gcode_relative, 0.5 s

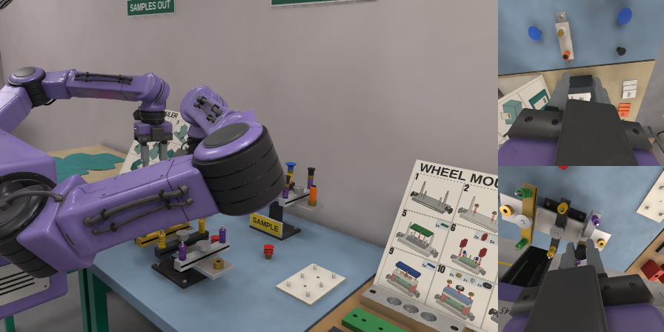R 409 -178 165, 1 1 -100, 55 -84 0, 20. L 493 147 172, 0 -1 -100, -96 27 0, 38. Base. Camera -80 -779 477, 69 67 -27, 70 -71 4

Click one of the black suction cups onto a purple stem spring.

T1 G91 G1 X-54.0 Y-16.1 Z-19.4 A0.0 B0.0 C0.0 S0.2
